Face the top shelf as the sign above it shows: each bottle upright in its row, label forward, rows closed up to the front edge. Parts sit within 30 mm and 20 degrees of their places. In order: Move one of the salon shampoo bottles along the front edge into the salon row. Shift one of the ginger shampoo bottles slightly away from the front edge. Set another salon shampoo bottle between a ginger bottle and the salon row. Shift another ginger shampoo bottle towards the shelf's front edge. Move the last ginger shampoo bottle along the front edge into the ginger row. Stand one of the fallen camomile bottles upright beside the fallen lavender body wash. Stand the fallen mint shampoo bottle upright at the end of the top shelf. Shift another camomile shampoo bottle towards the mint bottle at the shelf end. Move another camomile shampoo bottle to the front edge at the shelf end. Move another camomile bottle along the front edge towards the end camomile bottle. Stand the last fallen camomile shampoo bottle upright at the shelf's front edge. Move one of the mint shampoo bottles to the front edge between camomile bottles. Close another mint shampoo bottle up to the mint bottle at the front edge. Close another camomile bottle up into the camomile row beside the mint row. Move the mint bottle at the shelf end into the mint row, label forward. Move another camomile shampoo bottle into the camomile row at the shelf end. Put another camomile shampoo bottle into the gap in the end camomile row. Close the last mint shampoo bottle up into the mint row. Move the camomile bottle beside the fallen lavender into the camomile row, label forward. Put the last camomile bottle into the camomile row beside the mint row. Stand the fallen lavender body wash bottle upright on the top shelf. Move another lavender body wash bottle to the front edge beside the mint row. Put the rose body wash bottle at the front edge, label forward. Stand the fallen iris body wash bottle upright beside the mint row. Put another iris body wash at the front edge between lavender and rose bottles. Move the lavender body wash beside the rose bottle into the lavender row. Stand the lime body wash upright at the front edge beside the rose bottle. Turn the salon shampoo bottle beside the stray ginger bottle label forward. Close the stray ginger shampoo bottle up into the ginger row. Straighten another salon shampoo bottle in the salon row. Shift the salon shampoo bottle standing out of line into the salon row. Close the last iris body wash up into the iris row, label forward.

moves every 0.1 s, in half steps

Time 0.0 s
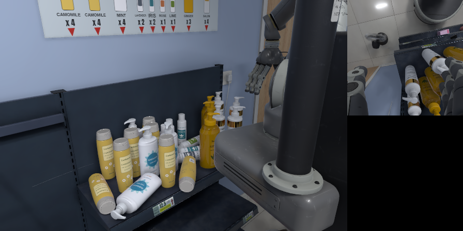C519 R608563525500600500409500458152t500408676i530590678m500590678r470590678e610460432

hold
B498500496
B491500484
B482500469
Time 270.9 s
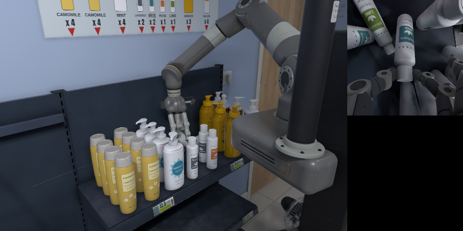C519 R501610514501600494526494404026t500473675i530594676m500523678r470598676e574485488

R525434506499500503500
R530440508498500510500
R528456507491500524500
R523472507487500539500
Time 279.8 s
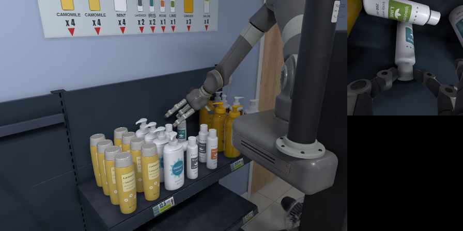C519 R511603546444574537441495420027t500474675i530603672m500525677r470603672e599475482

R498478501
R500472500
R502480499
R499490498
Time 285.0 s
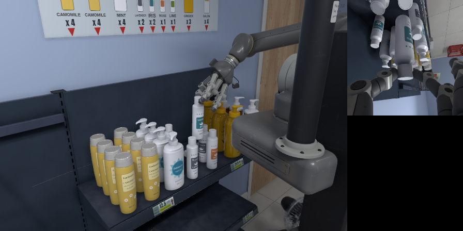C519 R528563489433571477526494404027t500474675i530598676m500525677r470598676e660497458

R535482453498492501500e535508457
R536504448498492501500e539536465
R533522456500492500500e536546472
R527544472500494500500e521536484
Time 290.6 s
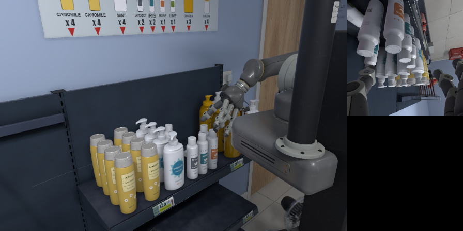C519 R538589486432570479524494403136t500420680i530599674m500580681r470599674e668513454

Rt500483496m500518496
Rt500490497
Ri500498501m500502499r500498501
Rt500502499i500494501m500496500r500494501
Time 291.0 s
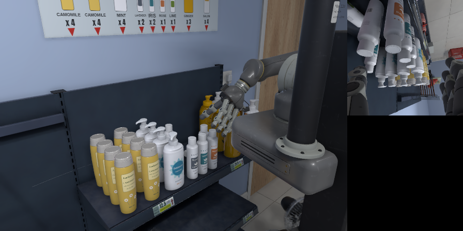C519 R538589486432570479524494403152t500407676i530591678m500590678r470591678e668513454

R500500504502504499500t500512500i500487501m500488500r500487501
R498498510501510497500i500488500r500488500
R497498512500514496500t500509499i500490499m500490499r500489499
R496498515499518494500t500507499i500490499m500490499r500490499
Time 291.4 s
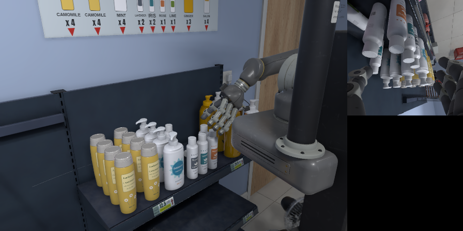C519 R538589488433572484516493402132t500420677i530575678m500576678r470575678e667510454

R495500522500524491500t500506499i500489500m500489500r500489500e489458501
R495498527502530490500t500507499i500488500m500488500r500488500
R494498529499534489500t500507499i500488500m500488500r500487500
R493498532499536489500t500508500i500488500m500488500r500488500
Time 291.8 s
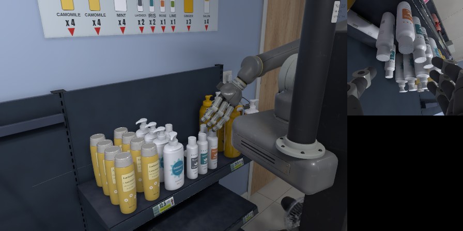C519 R537589495437577500492493401109t500428676i530560678m500561678r470560678e663497455

R491498533499536489500t500509500i500488500m500488500r500488500
R492498530497536488500t500510500i500488500m500488500r500488500
R494498529497536488500t500510500i500488500m500488500r500488500
R493498528495536489500t500511500i500488500m500488500r500488500
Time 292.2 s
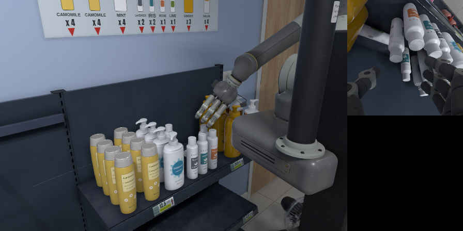C519 R535589502446583514465492407084t500439676i530546678m500546678r470545678e647475457

R493500523495536489500t500511500i500488500m500488500r500488500
R494500520495536489500t500511500i500490500m500490500r500495500
R494500516495536489500t500511500i500495500m500495500r500495500
R497500512493536490500t500512500i500497500m500496500r500496500
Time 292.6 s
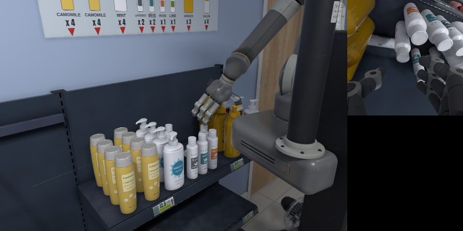C519 R534589506457587523440492420062t500451676i530536678m500536678r470537678e620455455

R498500510493536490500t500512500m500498500
R499500507491536491500t500503500m500499500r500499500
R498500505492536493500t500502500i500497500m500497500r500497500
R500500504492538493500t500504500i500499500m500499500r500499500
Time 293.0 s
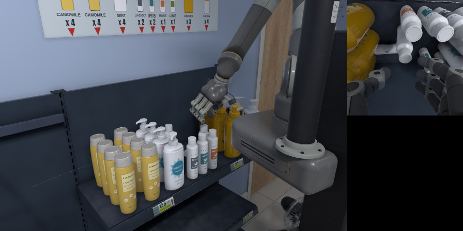C519 R534590508470591528420492440052t500458676i530533678m500533678r470534678e599446451

R499500503492538493500t500505500
R498502501490536493500t500505500i500501500m500501500r500501500
R500504500489536494500t500504499i500499500m500499500r500499500
R503504501489536494500t500502500i500501500m500501500r500501500
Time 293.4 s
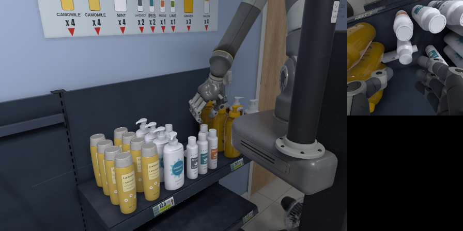C519 R534590508482594528406492466047t500463676i530533678m500533678r470533678e589445449

R501502502489536494500
R498502501489534496500
R500502500489536496500e493508514
R502504499488536497500
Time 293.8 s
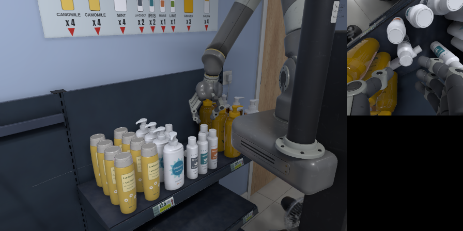C519 R535591508491597524401493490047t500463676i530534678m500534678r470534678e586446451

R501504502488536499500
R499504503489536501500
R500502500487534501500
R503502501487534501500
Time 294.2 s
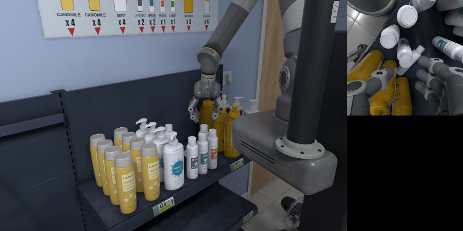C519 R535592508497599515403493522047t500463676i530534678m500534678r470534678e585448454

R503504503488536503500
R501504502490536502500
R503504501491534504500
R503502501491534504500
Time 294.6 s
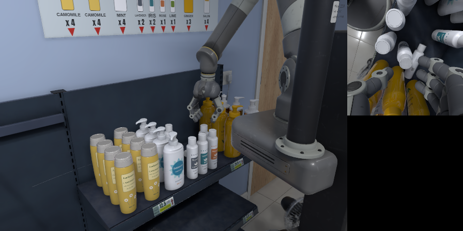C519 R535592508497600509412493548047t500463676i530534678m500534678r470534678e585449457

R503502501491528504500
R500504500493522503500
R500504500495516504500
R502502499497512503500
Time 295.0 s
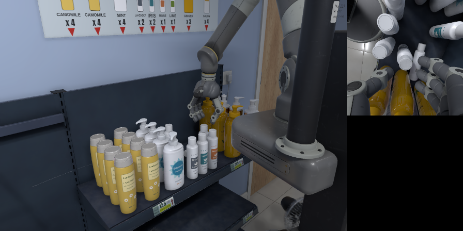C519 R535593508495600504421494561047t500463676i530534678m500534678r470534678e586451459

R502500499498508501500
hold
hold
hold
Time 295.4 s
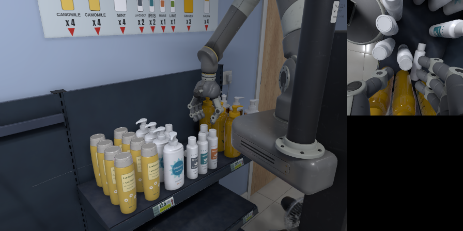C519 R535593508496600504423494563047t500463676i530534678m500534678r470534678e586451459

R501524502500498500500
R499546503t500505500i500496500m500496500r500496500
R497548503i500495500m500495500r500495500
R496534502t500505500i500495500m500495500r500495500
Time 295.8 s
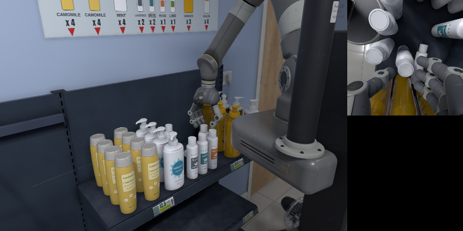C519 R535602509496600503422495563040t500467676i530531678m500531678r470531678e584455464

R499518498t500505500i500495500m500495500r500495500
R502506499t500505500i500495500m500495500r500495500
R504500498t500505500i500495500m500495500r500495500
Rt500505500i500495500m500495500r500495500
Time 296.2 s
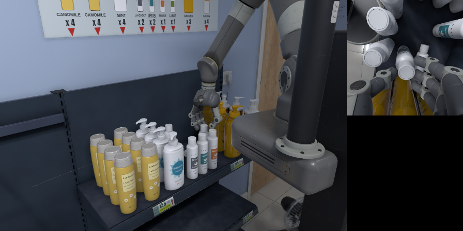C519 R535603509496600504422494563029t500473676i530525678m500525678r470525678e583456465

R501500497t500505500i500495500m500495500r500495500
R501500497t500505500i500495500m500494500r500495500
R502500499t500500499i500495500m500499500r500495500
Rt500499500i500495500m500500499r500495500
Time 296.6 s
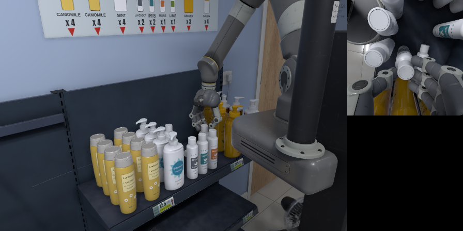C519 R536603508496600504422494563026t500475676i530519678m500524679r470519678e583455465

Ri500495500r500495500
Ri500495500r500495500
Rt500501500i500499500r500499500
Rt500511496i500496498m500494498r500496498
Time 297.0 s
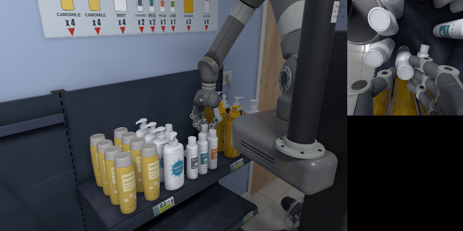C519 R536603508496600504422494563026t500474676i530516678m500524678r470515678e583456465

Rt500522491i500491496m500488497r500491496
R500498500t500529487i500486494m500484495r500487495
R500492500t500525488i500486494m500483494
R500484500t500524489i500484493m500479493
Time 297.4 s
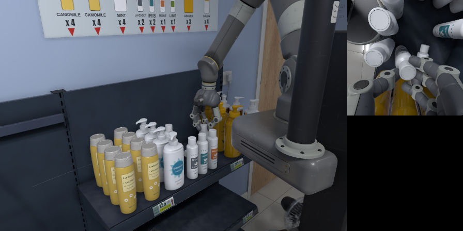C519 R536602508496600504422494563021t500481674i530515678m500525678r470503673e583455465

R500476500i500483493
R500474500
R499480498
hold
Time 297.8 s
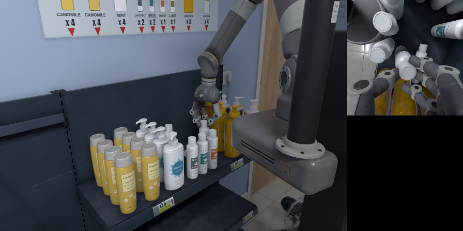C519 R536598508496600504422494563021t500481674i530515678m500525679r470502673e584453462

hold
hold
hold
hold
Rt500522490m500478492
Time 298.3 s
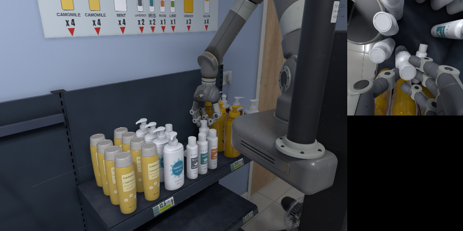C519 R536598508496600504422494563021t500481674i530515678m500525679r470502673e584453462

hold
R498496501500496500500
R487492501500488500500
R476490500500478500500
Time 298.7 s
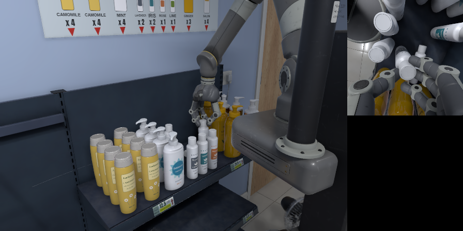C519 R534597508495600504418494558021t500481674i530515678m500525678r470502673e584453462

R463490497501466502500
R456492490501454502500
R455496479501444502500
R454500468500440504500
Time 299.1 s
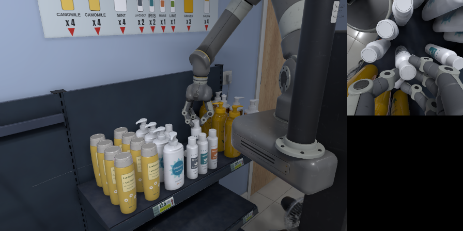C519 R524596505493600502403493524021t500481674i530515678m500525678r470502673e584455464

R457502465500438504500e513514518
R458502462500438504500
R460502461498438505500
R462504460498438505500
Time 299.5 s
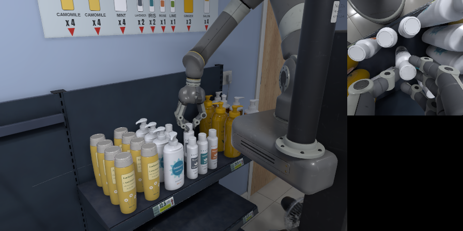C519 R515597496490599497403489476021t500481674i530515678m500525678r470502673e586458468

R464508459498442505500
R471508465499452503500
R485504483498474501500t500521491m500477491
R496500495498494501500
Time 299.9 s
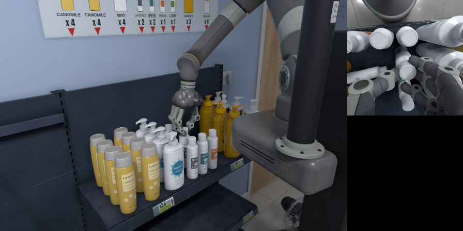C519 R510599491489599493414487450021t500480674i530515678m500525678r470502673e585462472

hold
hold
hold
hold
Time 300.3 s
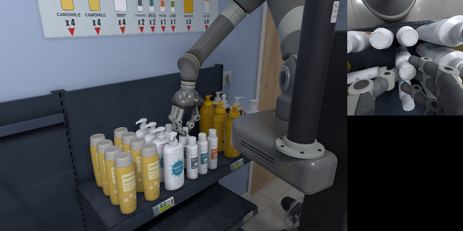C519 R510599491489599493414487451021t500480674i530515678m500524678r470502673e585462472

hold
R493496499500494500500
R484492499500488500500
R484498490500486500500
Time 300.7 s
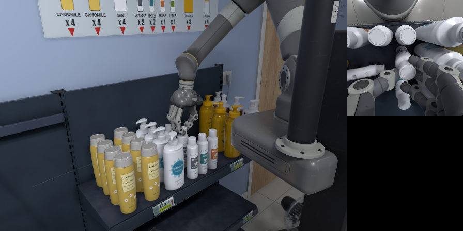C519 R508598490489599493417487446021t500480674i530515678m500524678r470502673e584462472

R492508482500486500500
R496514482500488500500
R499516487500492500500
R498518492
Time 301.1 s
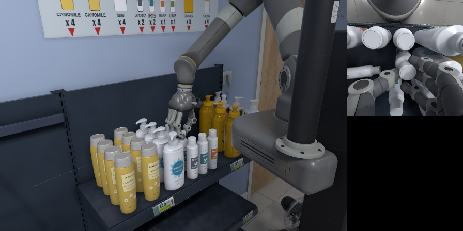C519 R507601487490599492422487439021t500480674i530515678m500524678r470502673e582464474

R501518497t500516494i500487495m500483494
R499510498t500506498i500496498m500494498
Rt500499500i500501500m500501500r500501500
Rt500498500i500502500m500502500r500502500
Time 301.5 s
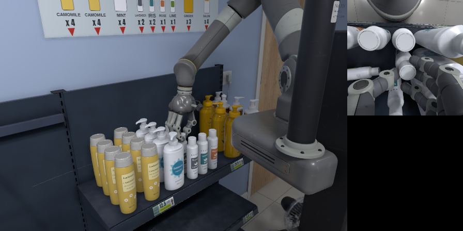C519 R507603487490599492422487439024t500479675i530517678m500526678r470502673e581465475

R499500498t500497500i500503500m500503500r500504501
Rt500496500i500503500m500504500r500505501
R499498498t500486500i500515499m500512499r500521503
R499498498t500488501i500515500r500522504
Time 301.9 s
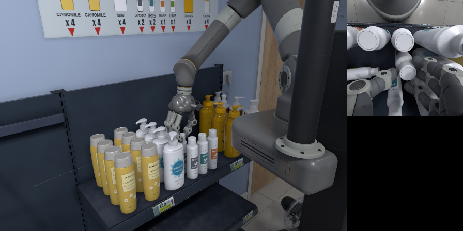C519 R506603486490599492422487439040t500471675i530526678m500534678r470515675e581465475

Rt500492501i500511500m500504500r500522504
Rm500497500r500513502
hold
Rt500499500r500504500
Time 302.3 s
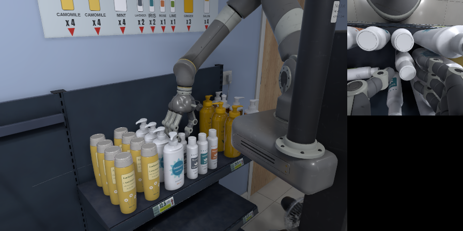C519 R506603486490599492422487439045t500466676i530533678m500534678r470532678e581465475

R500500500
hold
hold
R503486501
R503470503500504500500
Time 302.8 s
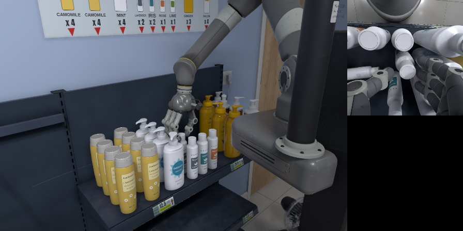C519 R507601487490599492421487440045t500465676i530533678m500534678r470533678e582464474

R505462506499516498500
R511462515497528499500t500504500i500496500m500496500r500496500
R522466534496540500500t500510500i500490500m500489500r500489500
R533476553495552498500t500507498i500497499m500497499r500497499
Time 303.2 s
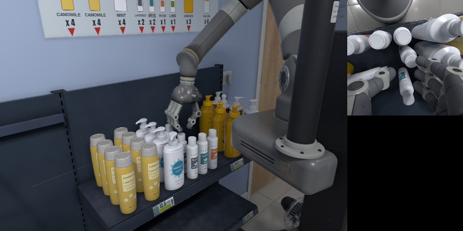C519 R510593492489599493409487462034t500470676i530527678m500527678r470527678e585459469

R544500568498564496500t500502500i500498500m500498500r500498500e514496498
R550526574500574496500t500502500i500499500m500499500r500499500
R551554573501576493500t500512497i500492499m500492499r500492499
R552572569502576490500t500502500i500498500m500498500r500498500
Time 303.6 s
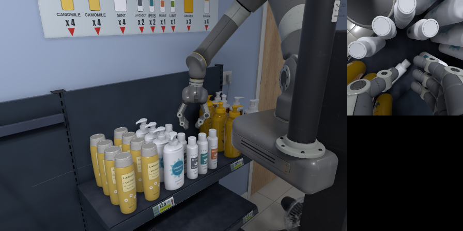C519 R521601508491600498402491516024t500477674i530523677m500524677r470523677e586460471

R552580564501576488500t500503500i500498500m500498500r500499500
R548580561501572488500t500511497i500494499m500494499r500494499
R541568551500560491500t500501500i500499500m500499500r500499500
R532552540501546493500t500508498i500495499m500495499r500495499
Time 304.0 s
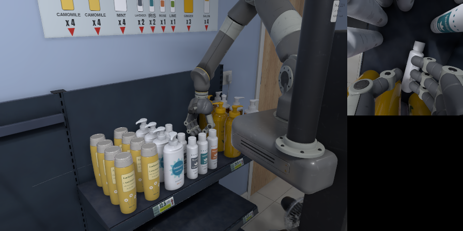C519 R531617520498600500422498562016t500482673i530521677m500521677r470521677e578469478

R523534527500532496500t500493503i500502501m500502501r500502501
R512520516501520497500
R506510508
hold
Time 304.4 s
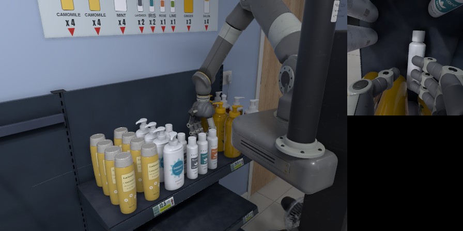C519 R534621524500600500430500572023t500476676i530522678m500522678r470522678e576473481

hold
hold
R500526500500500500500
R498548501
